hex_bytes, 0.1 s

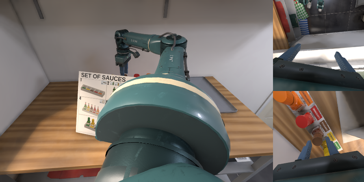R -72 359 666, -1 100 1, -30 1 -95, 45. L -463 143 -165, 0 100 0, -25 0 -97, 110. Base. Head -76 36. Camera 1397, 0 59 81, 100 0 0

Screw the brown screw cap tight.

8438717668008008003CE800800800800800800000800800800800800
